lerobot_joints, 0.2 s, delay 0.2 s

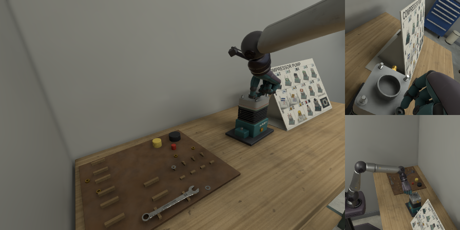R joints 16 23 15 85 -47 68 107, 581 -151 187, 18 0 -98, 0 -100 0, 3, tips 18 34 106, 18 58 109, 6 44 65, -10 42 58, -22 41 52. Torso joints 595. Base. Camera 183 429 417, 82 -42 -40, -48 -87 -9
{"j1.pos": 16.0, "j2.pos": 23.3, "j3.pos": 15.5, "j4.pos": 84.6, "j5.pos": -46.8, "j6.pos": 68.4, "j7.pos": 107.2, "grip.pos": 3, "thumb_x.pos": 17.6, "thumb_y.pos": 33.8, "thumb_z.pos": 106.1, "index_x.pos": 18.1, "index_y.pos": 58.5, "index_z.pos": 109.1, "middle_x.pos": 6.3, "middle_y.pos": 44.1, "middle_z.pos": 64.8, "ring_x.pos": -10.2, "ring_y.pos": 42.2, "ring_z.pos": 57.5, "little_x.pos": -21.7, "little_y.pos": 40.9, "little_z.pos": 52.2, "t1.pos": 594.5, "forward.pos": 0.0, "left.pos": 0.0, "turn_left.pos": 0.0}

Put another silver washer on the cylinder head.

{"j1.pos": 15.9, "j2.pos": 23.4, "j3.pos": 15.4, "j4.pos": 85.0, "j5.pos": -46.9, "j6.pos": 68.0, "j7.pos": 107.6, "grip.pos": 0, "thumb_x.pos": 18.4, "thumb_y.pos": 37.4, "thumb_z.pos": 104.6, "index_x.pos": 19.1, "index_y.pos": 52.5, "index_z.pos": 106.1, "middle_x.pos": 6.3, "middle_y.pos": 44.2, "middle_z.pos": 64.8, "ring_x.pos": -10.5, "ring_y.pos": 41.6, "ring_z.pos": 57.4, "little_x.pos": -21.1, "little_y.pos": 40.0, "little_z.pos": 52.7, "t1.pos": 594.5, "forward.pos": 0.0, "left.pos": 0.2, "turn_left.pos": 0.0}
